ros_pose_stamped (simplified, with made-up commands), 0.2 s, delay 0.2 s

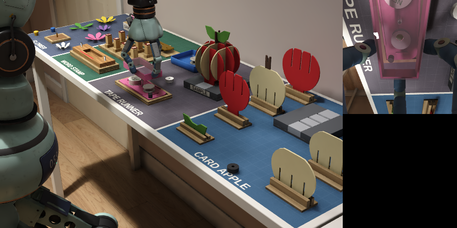R 277 204 83, 0 -1 -100, 100 6 0, 60, tips 0 -39 146, 33 19 146, -33 19 146. Base. Camera 418 -1131 613, -5 89 -45, 100 4 -4
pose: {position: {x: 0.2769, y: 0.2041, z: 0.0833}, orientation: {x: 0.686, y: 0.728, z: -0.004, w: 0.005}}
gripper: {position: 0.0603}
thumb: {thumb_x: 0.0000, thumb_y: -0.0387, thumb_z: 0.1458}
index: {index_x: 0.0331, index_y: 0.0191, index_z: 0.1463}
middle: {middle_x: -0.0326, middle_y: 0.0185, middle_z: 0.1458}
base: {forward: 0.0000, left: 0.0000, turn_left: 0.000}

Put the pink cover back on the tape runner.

pose: {position: {x: 0.2728, y: 0.2111, z: 0.0825}, orientation: {x: 0.666, y: 0.746, z: -0.003, w: 0.001}}
gripper: {position: 0.0457}
thumb: {thumb_x: 0.0000, thumb_y: -0.0253, thumb_z: 0.1423}
index: {index_x: 0.0150, index_y: 0.0079, index_z: 0.1403}
middle: {middle_x: -0.0153, middle_y: 0.0087, middle_z: 0.1403}
base: {forward: 0.0001, left: 0.0000, turn_left: 0.000}
